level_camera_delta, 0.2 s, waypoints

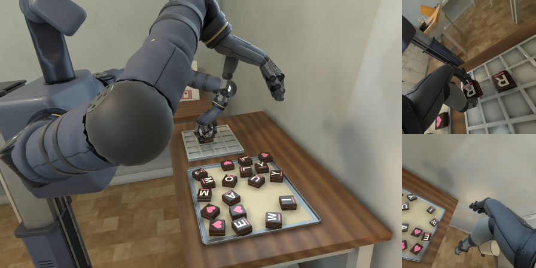R 82 194 606, 0 100 0, 100 0 5, 96, tips 15 -12 123, 21 106 124, 4 106 125, -13 107 122, -28 104 102. L -26 531 1157, 1 100 -1, 95 0 30, 38, tips 15 -20 124, 24 -73 125, 6 -73 125, -10 -41 61, -21 -40 55. Camera 601, -4 41 91, 99 10 0

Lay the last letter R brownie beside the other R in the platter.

R500500500 L491503516501514501485t500497500i500502500m500501500r500500500l500500500
